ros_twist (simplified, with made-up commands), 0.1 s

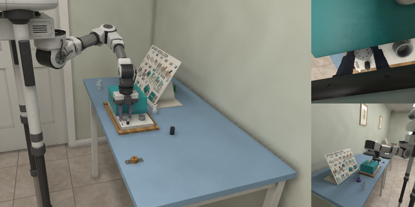R 514 -197 890, 0 1 -100, 98 -19 0, 37. Base. Camera -15 -1252 1490, 50 76 -41, 85 -53 7

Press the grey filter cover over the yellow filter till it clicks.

twist: {linear: {x: 0.004, y: -0.008, z: -0.022}, angular: {x: 0.00, y: 0.00, z: 0.00}}
gripper: {position: 0.001}
cmd_vel: {linear: {x: 0.000, y: 0.000}, angular: {z: 0.00}}
